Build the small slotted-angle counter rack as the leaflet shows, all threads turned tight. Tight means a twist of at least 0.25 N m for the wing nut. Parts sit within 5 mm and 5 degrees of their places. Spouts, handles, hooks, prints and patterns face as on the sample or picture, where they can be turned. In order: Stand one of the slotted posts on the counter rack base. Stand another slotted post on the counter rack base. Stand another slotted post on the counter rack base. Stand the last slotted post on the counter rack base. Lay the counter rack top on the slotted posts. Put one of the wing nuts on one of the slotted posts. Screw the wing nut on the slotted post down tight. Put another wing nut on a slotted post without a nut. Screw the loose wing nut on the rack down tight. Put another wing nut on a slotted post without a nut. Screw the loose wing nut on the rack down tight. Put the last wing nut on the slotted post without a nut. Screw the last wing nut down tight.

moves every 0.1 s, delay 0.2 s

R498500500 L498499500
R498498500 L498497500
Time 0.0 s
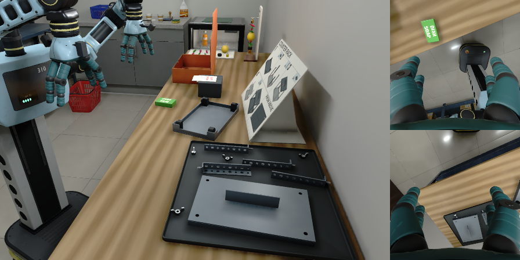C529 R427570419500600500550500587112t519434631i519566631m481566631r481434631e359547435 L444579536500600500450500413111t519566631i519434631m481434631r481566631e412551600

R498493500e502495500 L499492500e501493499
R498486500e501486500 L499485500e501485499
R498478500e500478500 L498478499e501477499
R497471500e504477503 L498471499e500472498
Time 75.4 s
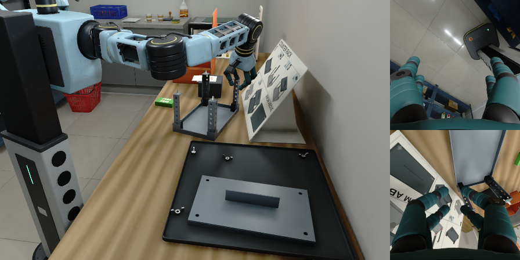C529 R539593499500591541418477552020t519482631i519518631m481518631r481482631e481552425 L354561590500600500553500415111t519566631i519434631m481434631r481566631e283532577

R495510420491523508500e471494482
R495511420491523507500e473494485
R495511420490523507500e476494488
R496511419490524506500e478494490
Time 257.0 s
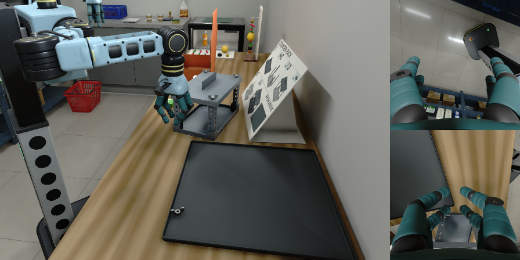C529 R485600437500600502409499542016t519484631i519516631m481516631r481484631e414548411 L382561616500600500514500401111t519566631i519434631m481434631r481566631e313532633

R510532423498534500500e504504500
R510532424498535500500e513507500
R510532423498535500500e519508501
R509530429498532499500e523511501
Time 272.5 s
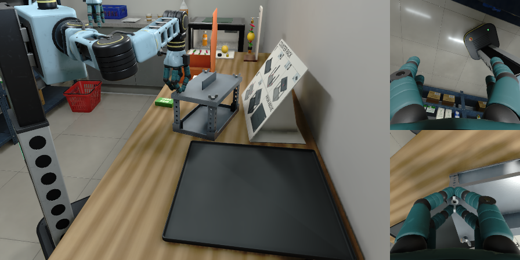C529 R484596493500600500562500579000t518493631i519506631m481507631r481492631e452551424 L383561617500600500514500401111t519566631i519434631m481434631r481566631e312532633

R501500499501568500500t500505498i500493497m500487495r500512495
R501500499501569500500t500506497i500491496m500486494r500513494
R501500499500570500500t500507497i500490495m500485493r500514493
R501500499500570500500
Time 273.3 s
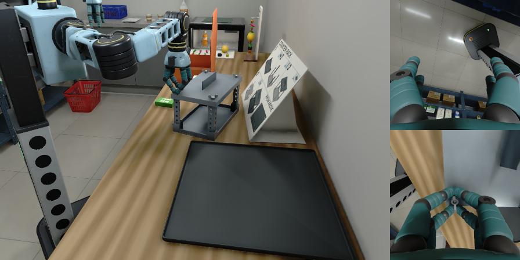C529 R485596493500600500592500460000t519493630i519505630m481507631r481493631e452551424 L383561617500600500514500401111t519566631i519434631m481434631r481566631e312532633

R499500498500570499500
R499500498500570500500
R499500498500570500500
R498500498500570500500
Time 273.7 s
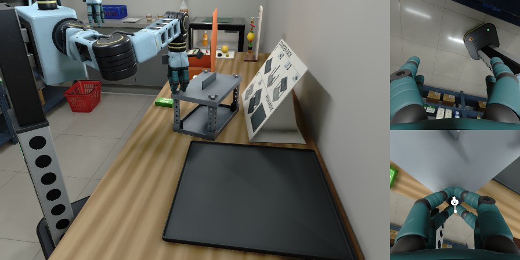C529 R485597492500600500524500403000t519493630i519504630m481507631r481493631e452551424 L383561617500600500514500401111t519566631i519434631m481434631r481566631e313532633

R498500498500570499500
R498500498500570499500e499503499 Le500500501
R498500499500570499500
R498500499500569499500
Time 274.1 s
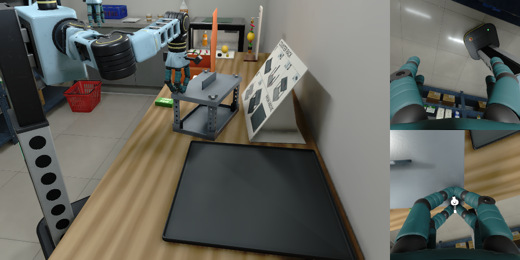C529 R485597492500600500454500411000t519493630i519504630m481508631r481493631e451551424 L383561617500600500514500401111t519566631i519434631m481434631r481566631e313532633

R498500499500570500500
R498500500500570500500
R498500500500570500500
R498500501500570500500
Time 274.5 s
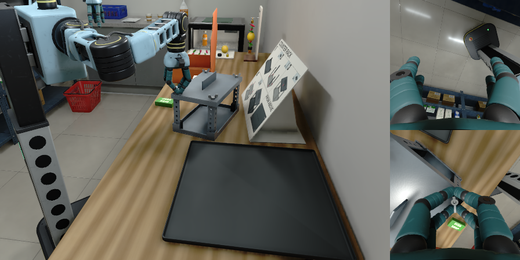C529 R484597491500600500401500483000t519493630i519504630m481508631r481493631e451551423 L382561617500600500514500401111t519566631i519434631m481434631r481566631e313532633

R499500501500570500500
R499500501500570500500
R499500501500570500500
R499500501500570500500
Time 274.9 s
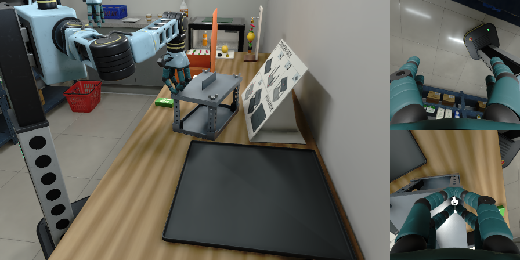C529 R484597492500600500421500561000t519494630i519504630m481508631r481493631e451551423 L383561617500600500514500401111t519566631i519434631m481434631r481566631e313532633

R500500500500566500500
R500500500500547500500
R500500499500525500500
hold
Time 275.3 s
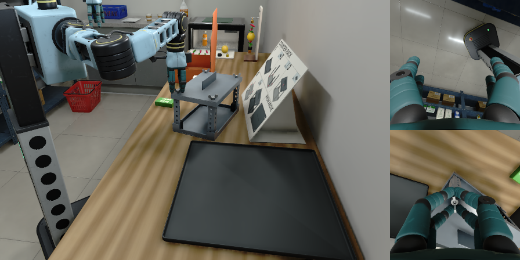C529 R484597492500600500490500599000t519494630i519504630m481508631r481493631e451551424 L383561617500600500514500401111t519566631i519434631m481434631r481566631e313532633

Rt500504498i500494497m500490495r500509496
Ri500493496m500488495r500511495
Rt500505498i500492496m500487494r500512495
R500499499t500504498i500493496m500488495r500510495
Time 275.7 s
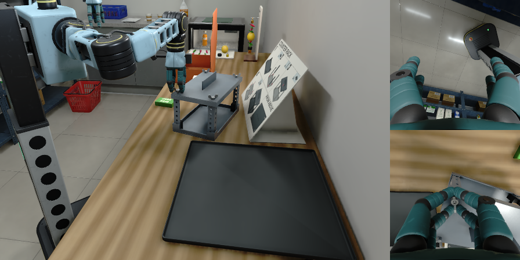C529 R484597492500600499512501599000t519494630i519504630m481508631r481493631e451551424 L382561617500600500514500401111t519566631i519434631m481434631r481566631e313532633

R499497499t500498500i500501499m500496498r500502498
R499492499t500492501i500509501m500505499r500494500
R499486499t499491501i500512501m500508499r500491500
R501483499500488500500t499492500i500512501m500508499r500491500
R503486500500466500500t500496500i500507500r500494500
R504491501500446500500i500502500m500502500r500498500
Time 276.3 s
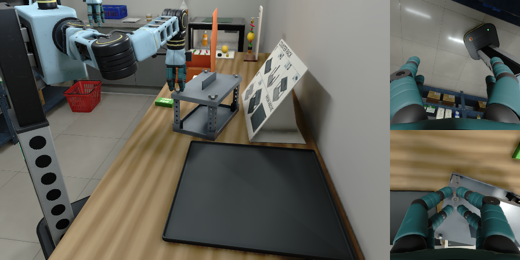C529 R484595492500600499512501599006t519488631i519510631m481512631r481489631e451550424 L383561617500600500514500401111t519566631i519434631m481434631r481566631e313532633

R504496503500434500500
R502498504500431500500
R500499505500430500500
R497500505500429500500
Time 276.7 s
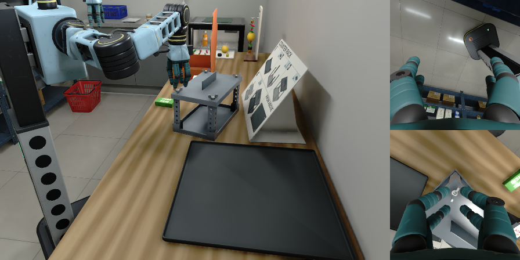C529 R486591493500600500452500588016t519484631i519516631m481516631r481484631e453550425 L383561617500600500514500401111t519566631i519434631m481434631r481566631e313532633

R495500505500429500500
R493500505500429500500
R492499504500430500500
R490499503500430500500
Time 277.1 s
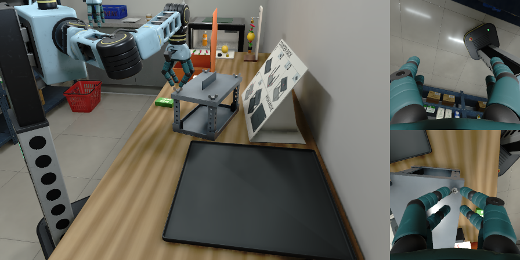C529 R485591494500600500406500534016t519484631i519516631m481516631r481484631e454551426 L383561617500600500514500401111t519566631i519434631m481434631r481566631e313532633

R489499500500430500500
R489500497500429500500e497501497
R490500494500429500500e494502494
R493500491500429500500e493502494
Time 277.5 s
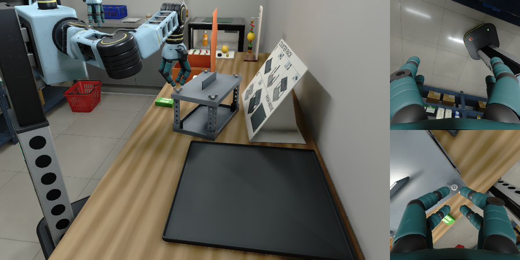C529 R482591496500600500417500445016t519484631i519516631m481516631r481484631e454550426 L383561617500600500514500401111t519566631i519434631m481434631r481566631e313532633

R495499489500430500500e492500493
R498499488500430500500e491500493
R499499488500430500500e491501493
R502500489500429500500
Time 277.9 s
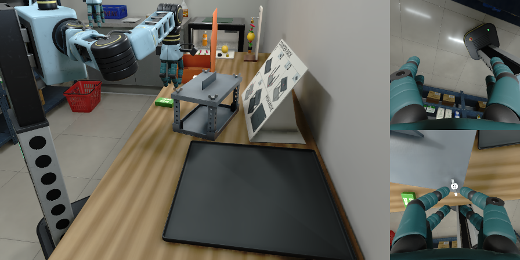C529 R480591493500600500485500401016t519484631i519516631m481516631r481484631e451551424 L383561617500600500514500401111t519566631i519434631m481434631r481566631e313532633

R504500490500429500500
R506500491500429500500
R507499492500429500500
R509499494500429500500
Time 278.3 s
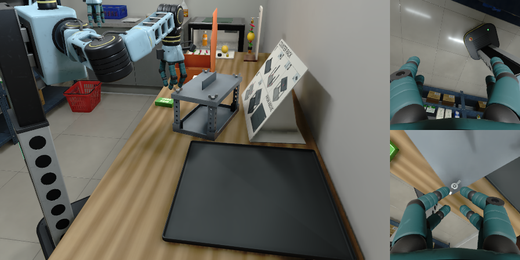C529 R481591489500600500554500416016t519484631i519516631m481516631r481484631e448551422 L383561617500600500514500401111t519566631i519434631m481434631r481566631e313532633

R510499496500430500500
R510500499500430500500
R510500501500430500500
R509504504500429500500
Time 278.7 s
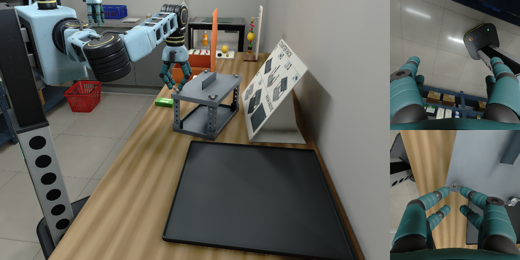C529 R484591487500600500600500493016t519484631i519516631m481516631r481484631e448551422 L383561617500600500514500401111t519566631i519434631m481434631r481566631e313532633

R508511506500429500500
R506513505500441500500
R504510503500464499500
R501504501500484499500
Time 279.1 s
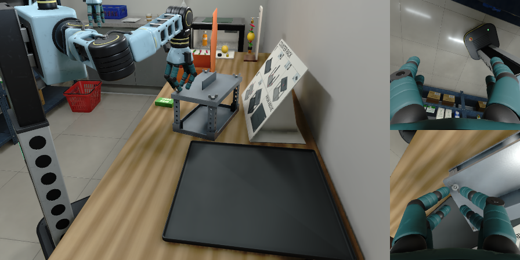C529 R488593489500600500572500569016t519484631i519516631m481516631r481484631e450551423 L383561617500600500514500401111t519566631i519434631m481434631r481566631e313532633

hold
hold
hold
R496502497500523500500
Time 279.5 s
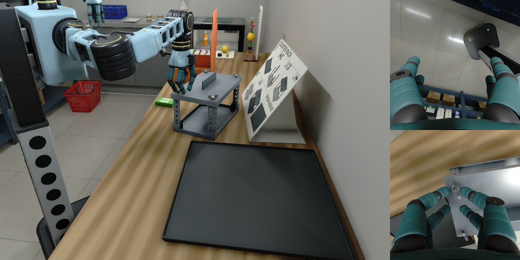C529 R489595489500600500555500583016t519484631i519516631m481516631r481484631e451551424 L383561616500600500514500401111t519566631i519434631m481434631r481566631e313532633

R494505495500545500500
R491505494500561500500
R489502494500565500500
R489500496500566500500
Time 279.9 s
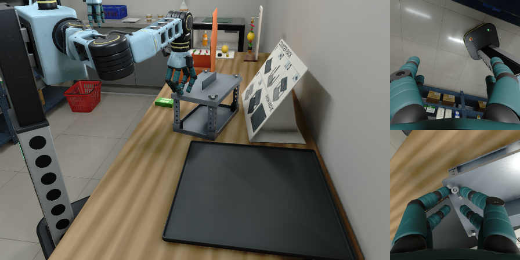C529 R488596488500600500578500563016t519484631i519516631m481516631r481484631e450551423 L383561617500600500514500401111t519566631i519434631m481434631r481566631e313532633

R488500498500567500500
R489500501500567500500
R489500502501567500500
R490500504501567500500e500502500
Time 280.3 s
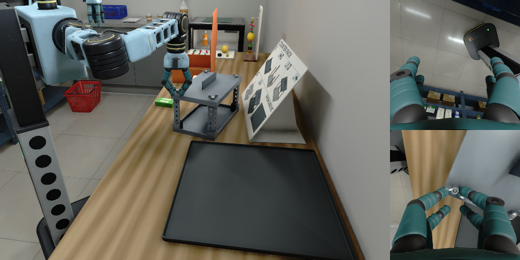C529 R485596487500600499600500500016t519484631i519516631m481516631r481484631e447550421 L383561617500600500514500401111t519566631i519434631m481434631r481566631e313532633

R491500506500567500500t499501500
R492500508500567500500
R494500509500566500500
R496500509500566500500
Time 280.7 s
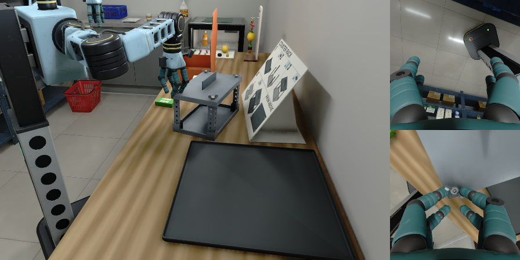C529 R481596489500600500563500422017t518483631i519516631m481516631r481484631e447550421 L383561617500600500514500401111t519566631i519434631m481434631r481566631e313532633

R498500510500567500500
R500499510500567500500t501501500
R502500510500567500500
R504500509500567500500
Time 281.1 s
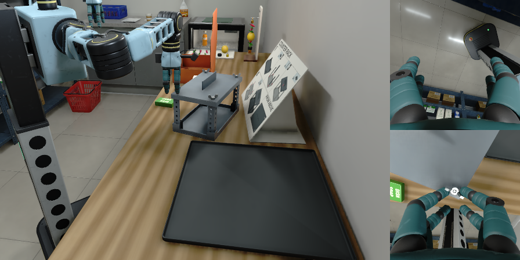C529 R480596493500600500490500400016t518484631i519516631m481516631r481484631e449550423 L383561617500600500514500401111t519566631i519434631m481434631r481566631e313532633

R506500508500567499500
R507500506500567499500i500499500
R508500504500567500500
R509499502500567500500
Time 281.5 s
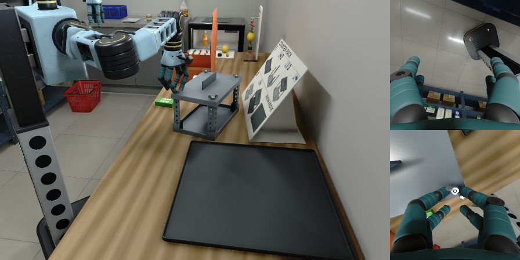C529 R482596496500600500423500437016t519484631i519516631m481516631r481484631e453551425 L383561617500600500514500401111t519566631i519434631m481434631r481566631e313532633

R510499500500567500500
R510500498500567499500
R509500496500567499500i500499500
R508499494500566499500
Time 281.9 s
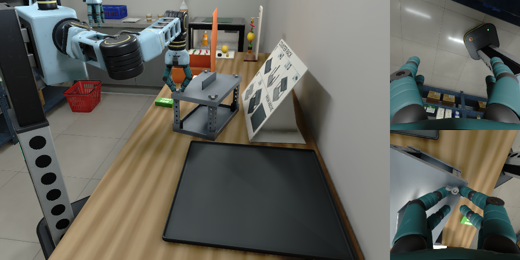C529 R485596497500600500401500510016t519484631i519516631m481516631r481484631e455551427 L383561617500600500514500401111t519566631i519434631m481434631r481566631e313532633

R507499493500566500500
R506500491500567500500
R505500490500567500500i500498500
R502499489500567499500
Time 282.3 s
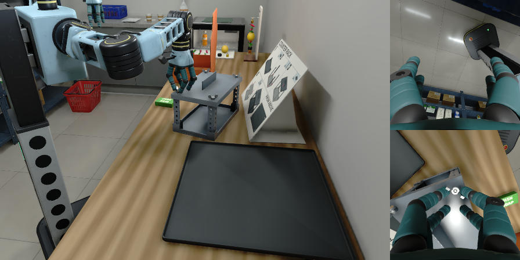C529 R488596495500600500429500571016t519484631i519517631m481516631r481484631e455551427 L383561617500600500514500401111t519566631i519434631m481434631r481566631e313532633

R501499490500563499500
R500500492500545500500e495501496 Le500500501
hold
hold
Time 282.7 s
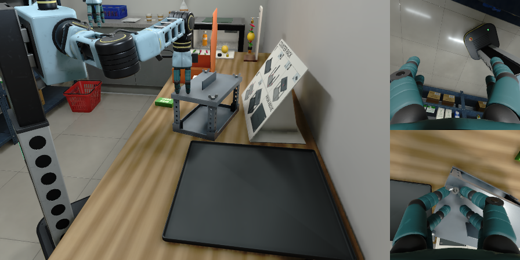C529 R489596492500600499507501600016t519484631i519516632m481516631r481484631e453550425 L383561617500600500514500401111t519566631i519434631m481434631r481566631e313532633

R499500499500502500500
Ri500498499
Rt500499500
hold
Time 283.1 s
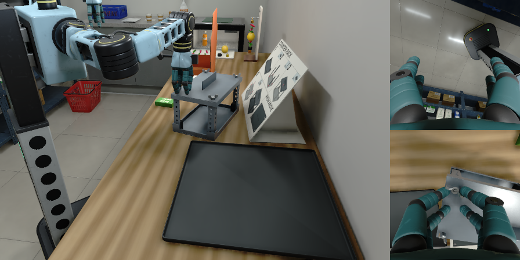C529 R489596491500600500520500598016t519484631i519516632m481516631r481484631e452551425 L383561617500600500514500401111t519566631i519434631m481434631r481566631e313532633

R499498501500487500500
R499496505500465500500
R499494508500445500500
R497492510500435500500i500499500
R495490510500431500500i500501500
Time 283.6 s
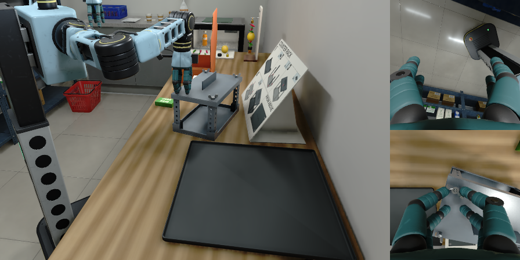C529 R489596492500600500506500600016t519483631i519516631m481516631r481484631e453551425 L383561617500600500514500401111t519566631i519434631m481434631r481566631e313532633

R492490509500430500500
R491491508500429500500
R489493506500429500500
R488496503500430500500
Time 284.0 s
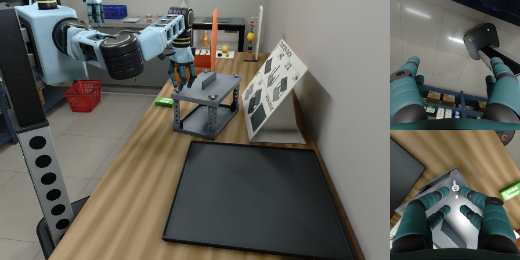C529 R488593495500600499434500575016t519483631i519515631m481516631r481484631e455551427 L383561617500600500514500401111t519566631i519434631m481434631r481566631e313532633

R488498501500430500500
R488499498500430500500
R489499497500429500500
R489499494500429500500
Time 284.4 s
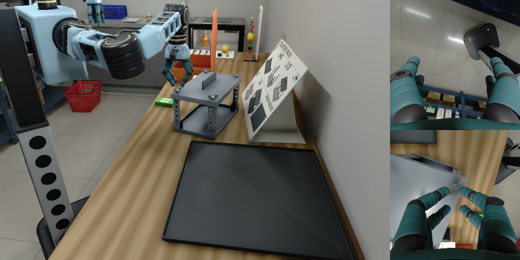C529 R485592497500600500401500512016t519483631i519516631m481516631r481484631e456551427 L383561617500600500514500401111t519566631i519434631m481434631r481566631e313532633

R490500493500430501500
R492500491500430501500e492499493
R494501490500430500500e492501493
R497504488500429500500
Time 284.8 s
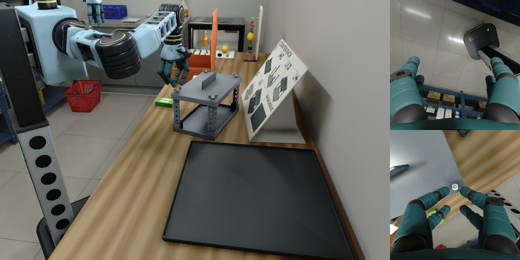C529 R481591495500600500431500427016t519483631i519516631m481516631r481484631e453550425 L383561617500600500514500401111t519566631i519434631m481434631r481566631e313532633

R499510488500429500500
R499513492500454500500
R499512499500498500500
R499509506500538500500
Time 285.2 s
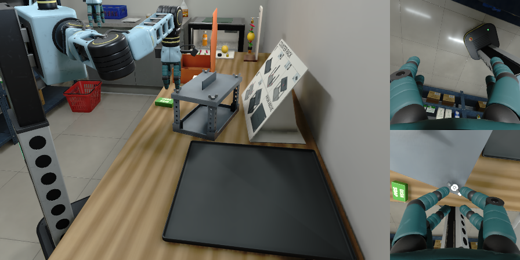C529 R480592492500600500497500400016t519483631i519516631m481516631r481484631e450550423 L383561617500600500514500401111t519566631i519434631m481434631r481566631e313532633

R500505510500561500500
R501502511500569499500
R503500510500570499500t500501500
R505499508500570500500t500501500
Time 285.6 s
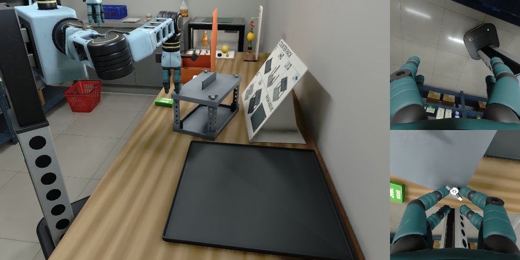C529 R480596493500600500488500401016t519483631i519516631m481516631r481484631e450550423 L383561617500600500514500401111t519566631i519434631m481434631r481566631e313532633

R508499507500570500500
R509499505500570500500
R510500503500570499500
R510500500500571499500
